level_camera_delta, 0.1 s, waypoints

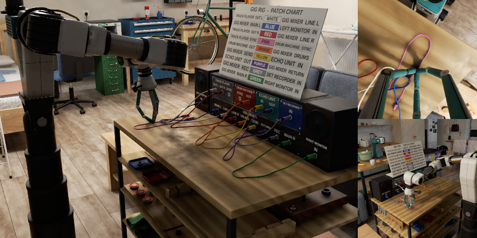R -127 559 1685, 10 99 4, -46 1 89, 0, tips 0 -9 198, 3 -1 195, -6 1 197. Base. Camera 569, -1 31 95, 100 2 0

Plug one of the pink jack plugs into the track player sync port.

R481499490500500500500t500504499i492498498m509497496 B500499500
